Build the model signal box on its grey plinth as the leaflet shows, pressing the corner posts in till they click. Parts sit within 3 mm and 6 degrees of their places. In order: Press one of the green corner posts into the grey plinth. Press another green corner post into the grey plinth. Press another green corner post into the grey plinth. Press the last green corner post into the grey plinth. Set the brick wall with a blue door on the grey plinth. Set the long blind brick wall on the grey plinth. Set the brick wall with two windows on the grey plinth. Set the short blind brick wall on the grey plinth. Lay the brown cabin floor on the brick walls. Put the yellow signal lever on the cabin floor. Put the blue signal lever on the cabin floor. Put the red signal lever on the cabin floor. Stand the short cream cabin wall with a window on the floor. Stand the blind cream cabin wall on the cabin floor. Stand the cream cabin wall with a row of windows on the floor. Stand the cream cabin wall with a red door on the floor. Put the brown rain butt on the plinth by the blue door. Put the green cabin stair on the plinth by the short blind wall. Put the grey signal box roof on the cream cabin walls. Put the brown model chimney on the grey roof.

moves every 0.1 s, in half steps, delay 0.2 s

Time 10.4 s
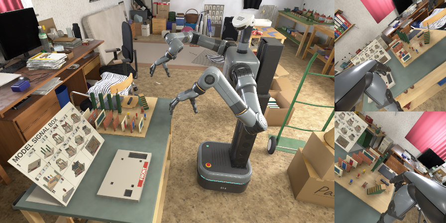C535 R489639562500600501401500514096t517487622i529606624m506607625r482607621e550597640 L522638455499600500599501487096t517513622i529394623m506393625r482393621e611651445

hold
R500496500 L500496500
R500486500e500486500 L500486500e500486500
R500474500e500472500 L500474500e501472502
R501462502e500462500 L501462502e503462501
R503454501e500456500 L503452501e499456498
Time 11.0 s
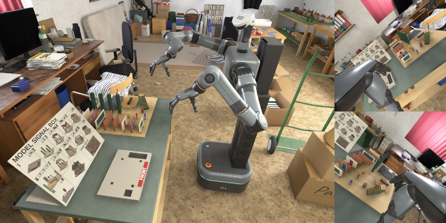C535 R489636562500600501401500514096t517487622i529606624m506607625r482607621e550594640 L522634455499600500599501487096t517513622i529394623m506393625r482393621e611648445

R501446502e502454499 L502446499e495452498
R500450500e500454500 L500450500e495454498
R500456500e500456500 L498456501e500458500
R500456500e500456500 L500458500e500458500
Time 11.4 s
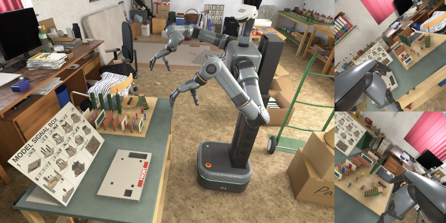C535 R490625562500600501401500514096t517487622i529606624m506607625r482607621e550584640 L522623455499600500599501487096t517513622i529394623m506393625r482393621e610638444

R500456500e500458500 L500458500e500458500
R500460500e500460500 L500458500e500458500
R500462500e500460500 L500460500e502460499
R500462500e500462500 L500462500e502462499
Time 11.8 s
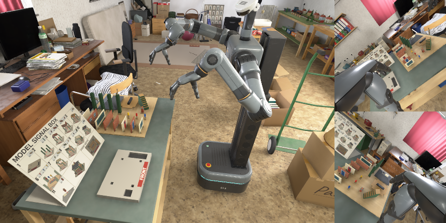C535 R489615562500600501401500514096t517487622i529606624m506607625r482607621e550575640 L522614455499600500599501487096t517513622i529394623m506393625r482393621e610628444

R500462500e500462500 L500462500e500462500
R500462500e500462500 L501462502e501462502
R501460502e500460500 L501460502e501460502
R501464502e501460502 L500464500e503462501
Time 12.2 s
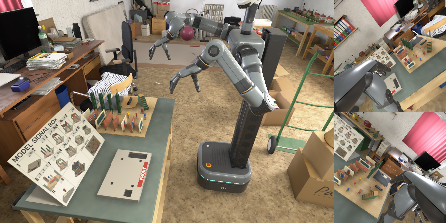C535 R489607562500600501401500514096t517487622i529606624m506607625r482607621e550566640 L522606455499600500599501487096t517513622i529394623m506393625r482393621e610620444

R500474500e500466500 L500474500e506468504
R500486500 L500486500e505482502
hold
hold
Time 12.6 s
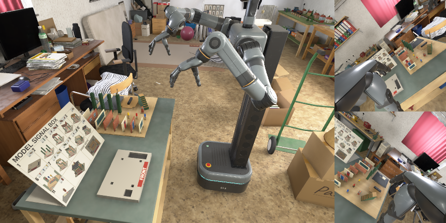C535 R489601562500600501401500514096t517487622i529606623m506607625r482607621e550559640 L522600455499600500599501487096t517513622i529394623m506393625r482393621e611613445

L500498500
hold
hold
B500500503
B499500509
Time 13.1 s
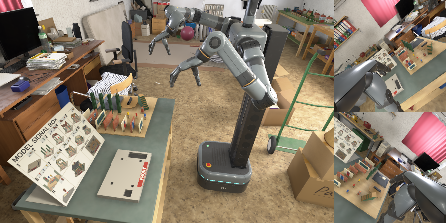C535 R489601562500600501401500514096t517487622i529606623m506607625r482607621e550559640 L522600455499600500599501487096t517513622i529394623m506393625r482393621e611613445

B499500519
B498500529
R502498495 L503500497 B498500539
L505500496 B497500547
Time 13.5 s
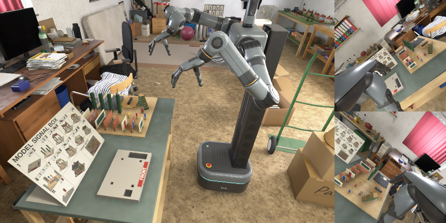C535 R490601558500600501401500510096t517487622i529606623m506607625r482607621e547559636 L526600451500600500600500490096t517513622i529394623m506393625r482393621e618613444

B496500553
B496500559
R502498499 B496500565
L502498499 B495500571
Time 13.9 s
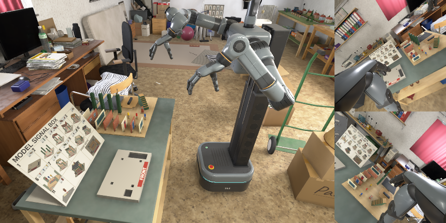C535 R494601536500600501400500496096t517487622i529606623m506607625r482607621e538559621 L546600436500600500600500505096t517513622i529394623m506393625r482393621e638613443

B495500575
B495500579
B495500581
B495500581
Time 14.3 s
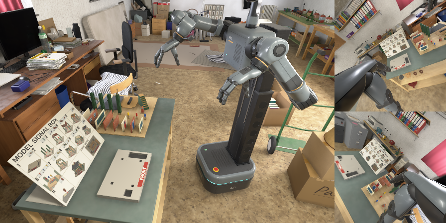C535 R505601506500600501403500474096t517487622i529606623m506607625r482607621e530559598 L578600420500600500596500527096t517513622i529394623m506393625r482393621e667613447

B495500581
R501500502 B494500580
L501500502 B494500578
B495500574
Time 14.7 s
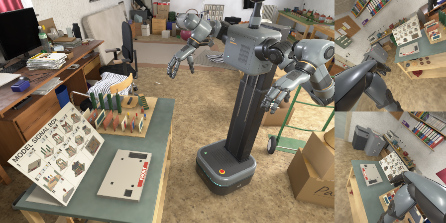C535 R525601476500600501413500451096t517487622i529606623m506607625r482607621e526559572 L616600411500600500587501549096t517513622i529394623m506393625r482393621e697613459

B496500569
B496500563
B496500556
L496498501 B496500549
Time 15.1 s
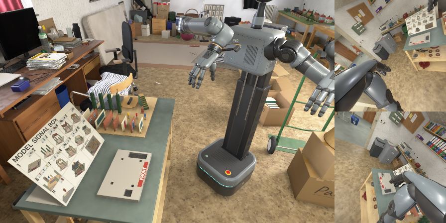C535 R549601455499600501426500433096t517487622i529606623m506607625r482607621e529559549 L653600411500600499574501567096t517513622i529394623m506393625r482393621e719613475

B497500542
B498500533
R496500501 B498500524
L496500500 B499500514
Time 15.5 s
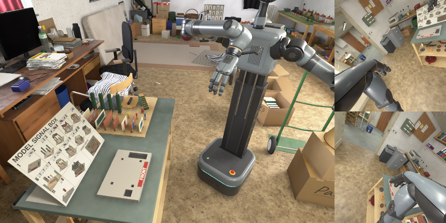C535 R567601444499600500436500423096t517487622i529606623m506607625r482607621e533559535 L675600415500600499563501577096t517513622i529394623m506393625r482393621e732613487

R494500502 L494500500 B500500506
B506500507
B515500516
B527501529
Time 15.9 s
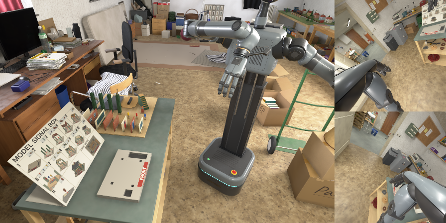C535 R572601441499600500439500421096t517487622i529606624m506607625r482607621e533559532 L681600417500600499560501580096t517513622i529394623m506393625r482393621e734613489

L501504491 B537501541
R500506489 B546502550
L500504494 B553503558
B559503565
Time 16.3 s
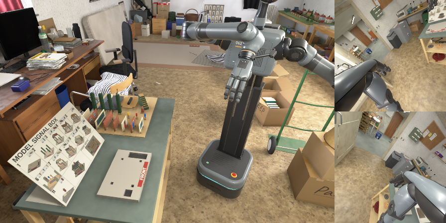C535 R577601424499600500447500415096t517487622i529606623m506607625r482607621e530559506 L689599411500600499552501585096t517513622i529394623m506393625r482393621e734613488

L503500501 B563504568
R503500497 B565504571
R503500497 B564504572
B562504568
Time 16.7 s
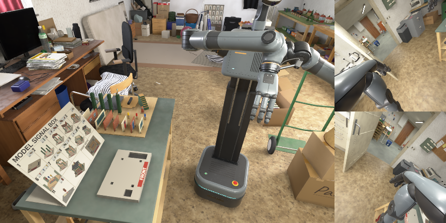C535 R594601391499600500466500406096t517487622i529606623m506607625r482607621e531559460 L705599402500600499533501594096t517513622i529394623m506393625r482393621e734613486

B558504564
B552503556
B544502547
L500498504 B534502537
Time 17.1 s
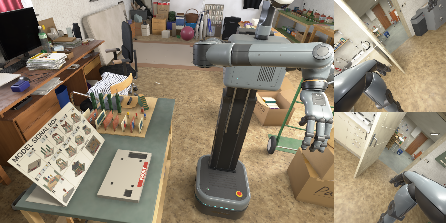C535 R617601362499600500486500401096t517487622i529606623m506607625r482607621e541559419 L724600395500600500513500599096t517513622i529394623m506393625r482393621e734613484

B524501527
R496496508 L498496505 B514501513
B505501502
B502501494
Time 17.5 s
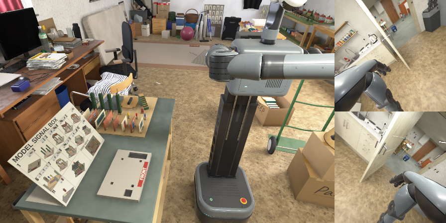C535 R631601349499600500496500400096t517487622i529606623m506607625r482607621e547559401 L734600393500600500503500600096t517513622i529394623m506393625r482393621e735613483

R495498504 B504500487
B507500479
L499502492 B510500470
L497502492 B513500462
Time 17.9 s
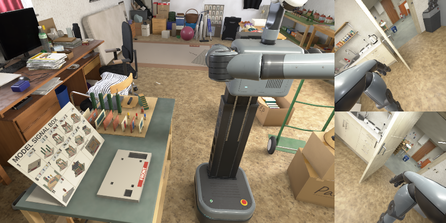C535 R627601348499600499494499400096t517487622i529606623m506607625r482607621e543559402 L731599389500600499505501600096t517513622i529394623m506393625r482393621e734613476

R495500498 B516500454
L496498500 B518500447
B520499440
L497500499 B522499433
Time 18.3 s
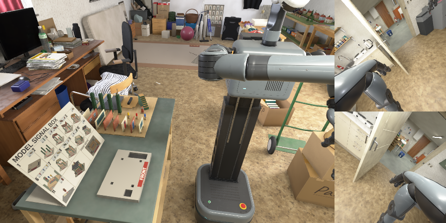C535 R610601341499600500482500402096t517487622i529606623m506607625r482607621e532559405 L718600369500600499517501599096t517513622i529394623m506393625r482393621e731613455

B524499429
B525498424
B527498419
R496500501 L496498501 B528498417
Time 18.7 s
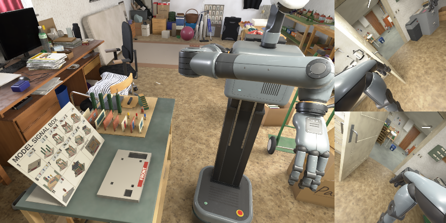C535 R580601335499600500464500407096t517487622i529606623m506607625r482607621e515559413 L692600342500600499535501594096t517513622i529394623m506393625r482393621e720613422

R494500502 B529498416
B529497413
B529497412
B529497415
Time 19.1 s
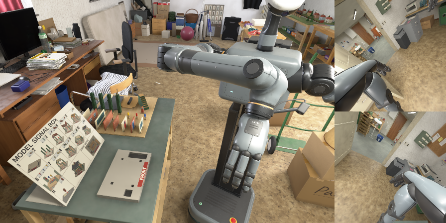C535 R541601336499600500443500418096t517487622i529606623m506607625r482607621e497559428 L651600316500600499557501582096t517513622i529394623m506393625r482393621e698613386

B530497417
B529497418
B528497421
B526497426
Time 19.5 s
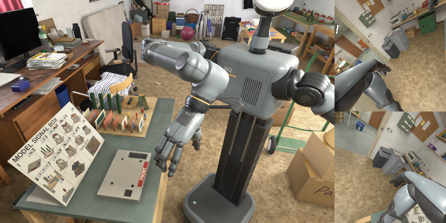C535 R502601347499600501424500436096t517487622i529606623m506607625r482607621e483559447 L603600299500600500576500565096t517513622i529394623m506393625r482393621e667613355

B525497431
B523498436
R503498501 B522498442
B520498447
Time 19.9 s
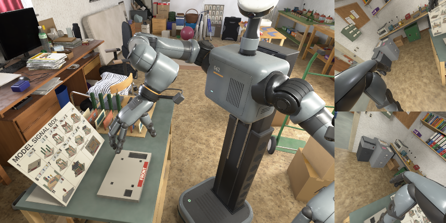C535 R470601365500600501411500455096t517487622i529606623m506607625r482607621e475559466 L558600296500600500589500546096t517513622i529394623m506393625r482393621e634613336

B517498452
R502500499 L503500501 B515498459
B513498466
L504498500 B510499473
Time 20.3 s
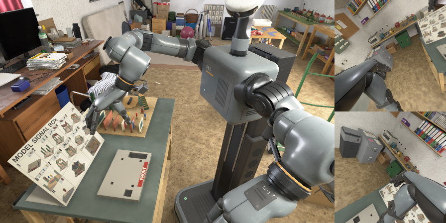C535 R450601382500600501405500470096t517487622i529606623m506607625r482607621e472559480 L526600299500600500595500531096t517513622i529394623m506393625r482393621e609613327

R504498499 B507499481
L506500498 B504499487
hold
R504498499
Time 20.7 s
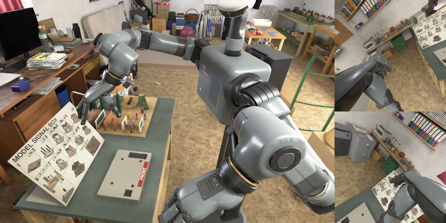C535 R442601390500600501403500477096t517487622i529606623m506607625r482607621e471559485 L512600302500600499597500524096t517513622i529394623m506393625r482393621e599613325

hold
hold
hold
B500500500
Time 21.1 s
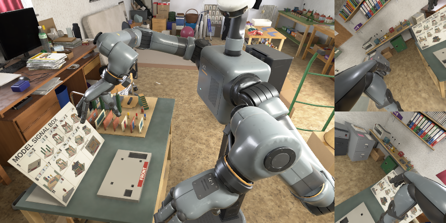C535 R443601391500600501403500477096t517487622i529606623m506607625r482607621e471559485 L512600302499600500597501524096t517513622i529394623m506393625r482393621e599613325

Rr500499500
Rr502480501
Rr504449488
Rr505438458
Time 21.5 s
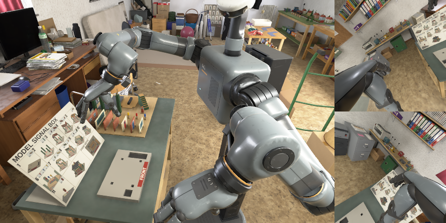C535 R442601391500600501403500477096t517487622i529606623m506607625r482605621e471559485 L512600303500600500597501523096t517513622i529394623m506393625r482393621e599613325

Rr503459448
Rr500486462
hold
Rr500500495
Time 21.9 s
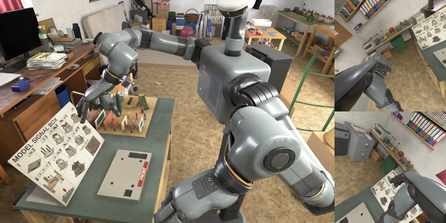C535 R442601391500600501403500477096t517487622i529606623m506607625r487540576e471559485 L512600303500600500597501524096t517513622i529394623m506393625r482393621e599613325

hold
R502502499497500499500
R504504500493504492500
R506508500486508486500
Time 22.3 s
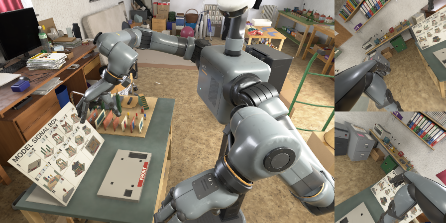C535 R443601391500600500403500477096t517487622i529606623m506607625r487540567e471559486 L512600303500600500597501524096t517513622i529394623m506393625r482393621e599613325

R510512498477512479500e496514525
R515512499470516471500e497516531
R517508500465520462500e496526540
R517502500457526454500e497534548
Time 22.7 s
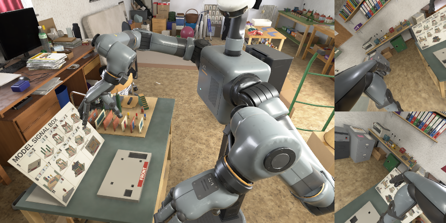C535 R445603390512598487402510484096t517487622i529606623m506607625r487540567e470563490 L512600302500600500597501524096t517513622i529394623m506393625r482393621e599613325

R514496503452534445500e499538556
R509486507447542438500e503540559
R502474510445550431500e508542567
R488462519443556421500e514542572
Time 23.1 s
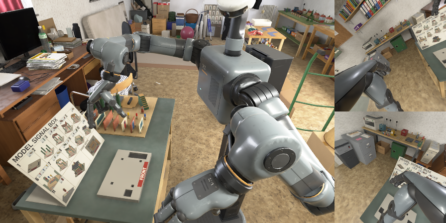C535 R450603388538578451409542497096t517487622i529606623m506607625r487540567e470570502 L512600302500600500597501524096t517513622i529394623m506393625r482393621e599613325

R471452532440562413500e520546576
R452446548440568407500e528544581
R431446566439572399500e538544584
R411450588439576393500e543540582
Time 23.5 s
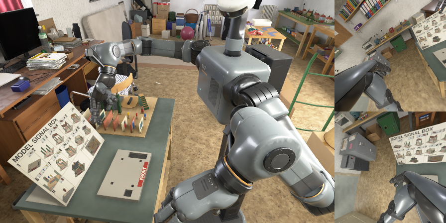C535 R446592392536521409451587501096t517487622i529606623m506607625r487540567e474579518 L512600302500600500597501524096t517513622i529394623m506393625r482393621e599613325

R395462609439578388500e552532583
R386478630440578386500e556528577
R383496650438578384500e562516575
R387518666436578385500e567508571
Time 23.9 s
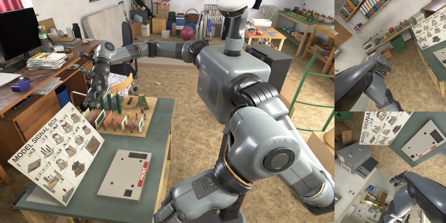C535 R423580412473472408522591466096t517487622i529606623m506607625r487540567e485586536 L512600303500600500597501524096t517513622i529394623m506393625r482393621e599613325

R398540679435578388500e566500563
R415560685434580390500
R435576688433580395500
R459586684434580403500
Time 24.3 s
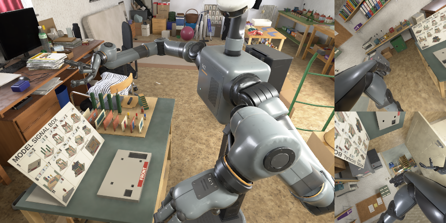C535 R397587451410494456540529413096t517487622i529606623m506607625r487540567e499585550 L512600303499600500597501524096t517513622i529394623m506393625r482393621e599613325

R481592673436580408500
R500594662439580416500
R519592649444580425500
R534588632449578431500
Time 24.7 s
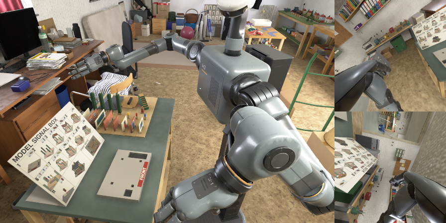C535 R390608492415553501480471406096t517487622i529606623m506607625r487540567e512579558 L512600303499600500597501523096t517513622i529394623m506393625r482393621e599613325

R545582616454574440500
R553574602461570446500e530464506
R555566586467566452500
R558558570474560458500
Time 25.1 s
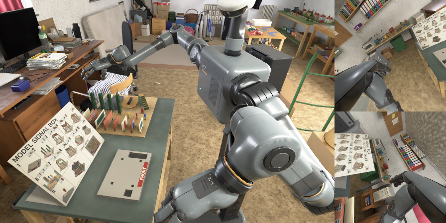C535 R399628520456589511420467449096t517487622i529606623m506607625r487540567e520570560 L512600303500600500597501524096t517513622i529394623m506393625r482393621e599613325

R553546557479552467500
R546536545483544472500
R540528534489536476500
R531520525494528483500
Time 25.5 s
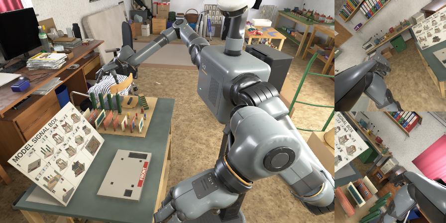C535 R412640535488599504401488494096t517487622i529606623m506607625r487540567e523562560 L512600303500600500597501524096t517513622i529394623m506393625r482393621e599613325

R521514516497518491500
R511506507498508494500
R503502503499502498500
R500500500
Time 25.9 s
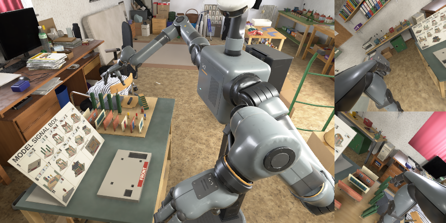C535 R418644539499600500401499513096t517487622i529606623m506607625r487540567e523560559 L512600303500600500597501524096t517513622i529394623m506393625r482393621e599613325

hold
hold
R500512500t500505501i500496501m500495500 L483508513500506500500
R500526500t500510502i499490501m500489500 L465518526499512503500
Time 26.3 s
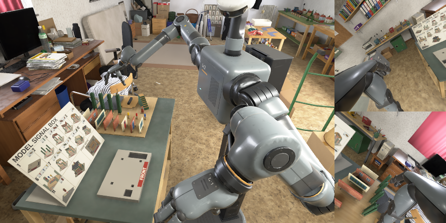C535 R418644539499600500401499513096t517487622i529606623m506607625r487540567e523560559 L512600303500600500597501524096t517513622i529394623m506393625r482393621e599613325

R498548501t500514502i499489501m500488500 L446530539500518504500
R498562501t500512501i499488500m500488500e496564512 L433540550500524504500
R500558500t500507500i499489500m500488500 L428546554500528504500
R501540502i499489500m500488500 L427548555500530506500
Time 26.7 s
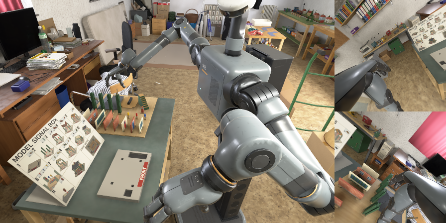C535 R418651539499600500401499513081t517498624i528595625m506596625r487540567e522569561 L503605309498600499599502513096t517513622i529394623m506393625r482393621e596614324

R500518500500500500500t500503498i499489500m500488500 L428550554501530508500
Rt500509499i499489500m500488500 L430550554501532508500
R499500498t500511500i499489500m500489500 L430550552503534508500
Rt500512500i500495500m500495500 L428552552503534508500
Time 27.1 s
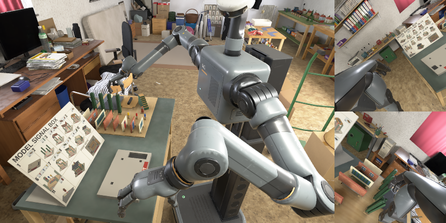C535 R418659539500600500401499513059t517505624i527580625m506580625r487540567e522575562 L487616321494600500599506490096t517513622i529394623m506393625r482393621e589614322

Rt500511500i500496500m500497500 L427552555503534509500
Rt500503500i500497500m500497500 L428550554503534509500
Rt501511498i499491498m500492498r500500498 L430550552503534508500
Rt500502500i500499500m500499500r500501500 L430550552503536508500
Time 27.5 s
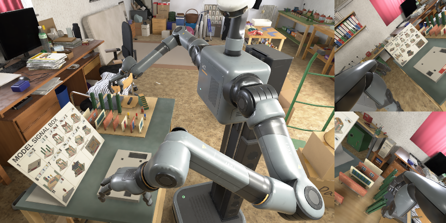C535 R418659539499600500401499513037t517519624i526572625m506572625r487540567e522575562 L471627333490599504593511465096t517513622i529394623m506393625r482393621e578616321

Rt500506499i500499499m500498499r500500499 L428552552505536507500
Rt499498501i500504501m500504501r500500501 L426552553505534507500
L428552554505534507500
L428552554505534507500
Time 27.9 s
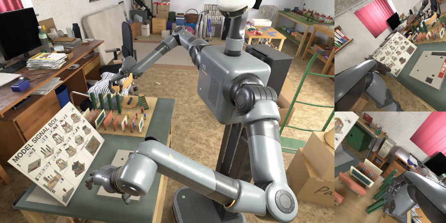C535 R418659539499600500401499513027t517524623i525568624m506568624r487540566e522575562 L455639344488599509580515442096t517513622i529394623m506393625r482393621e561620324

Ri500501500 L428552552505534507500
L428552552505532507500
L428552552506530504500
L430552552506530504500
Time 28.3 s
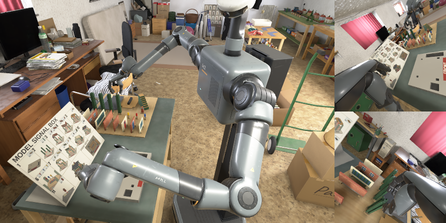C535 R418659539499600500401499513033t517522624i526571625m506571625r487540567e522575562 L439650356487598516562520424096t517513622i529394623m506393625r482393621e542622331

L431552551504528505500
L435550548503524503500
L449542536503518503500
L467530525501512502500
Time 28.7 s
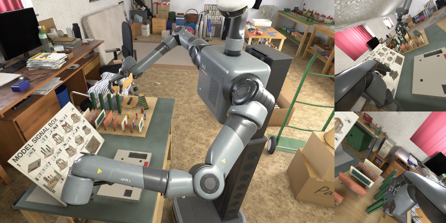C535 R418659539499600500401499513033t517522624i526571625m506571625r487540567e522575562 L423662367489597523543525413096t517513622i529394623m506393625r482393621e520618345

L485516512
hold
L501502497501500502500
L501500497
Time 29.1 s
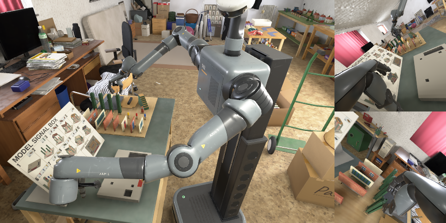C535 R418659539500600500401500513033t517522624i526571625m506571625r487540567e522575562 L417668372491596524536526410096t517513622i529394623m506393625r482393621e512614352

L500500500500500500500
R500504500
R503518497
R505532496
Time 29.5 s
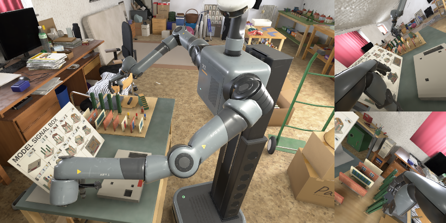C535 R418659539499600500401499513033t517522624i526571625m506571625r487540567e522575562 L417668372490596525535527410096t517513622i529394623m506393625r482393621e512614352

R503538497
R499534498
R500522500
hold
